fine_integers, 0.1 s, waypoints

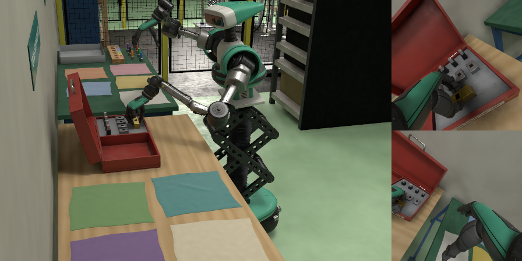R 480 -49 375, 0 0 -100, 100 0 0, 96, tips 15 -12 123, 21 106 124, 4 106 125, -13 107 122, -28 104 102. L 563 213 72, 0 -1 -100, -100 -6 0, 20, tips 14 -29 124, 24 -64 125, 6 -64 125, -10 -42 56, -22 -42 51. Base. Camera 698 2282 951, -19 -89 -41, -98 19 2
48016,-4943,37523,-22213,-22213,15,9600,1493,-1202,12307,2112,10563,12425,394,10631,12533,-1255,10667,12163,-2815,10435,10224,56305,21331,7205,22797,-21496,95,2002,1434,-2912,12399,2387,-6418,12512,613,-6411,12536,-1034,-4192,5585,-2196,-4184,5076,0,0,0

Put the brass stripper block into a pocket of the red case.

48002,-5001,37523,-22213,-22213,5,9600,1492,-1200,12307,2113,10562,12425,393,10631,12533,-1256,10666,12164,-2816,10434,10224,56328,21239,6863,22681,-21619,82,571,1817,-5790,11262,2179,-5004,12018,540,-4843,11842,-963,-4145,5646,-2127,-4104,5137,0,-4,-2
